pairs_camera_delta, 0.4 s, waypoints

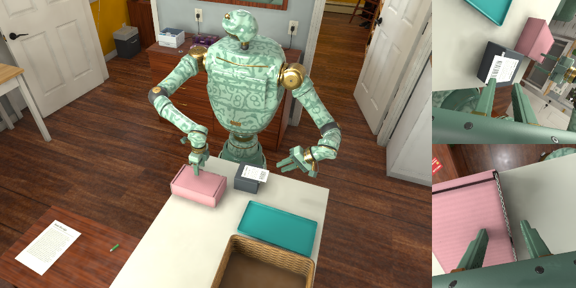R -77 114 1404, 0 75 66, 39 -61 70, 52. L 282 99 1291, -73 38 57, -66 -61 -44, 26. Base. Camera 1088, -1 -75 -66

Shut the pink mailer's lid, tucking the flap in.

R: position x=+0 y=+2 z=+1 rotation rx=+0.3 ry=+0.1 rz=+0.1 grip=+1 | L: position x=+12 y=-2 z=+5 rotation rx=-3.2 ry=+5.9 rz=+7.7 | base forward=+0 left=+0 turn_left=+0.0
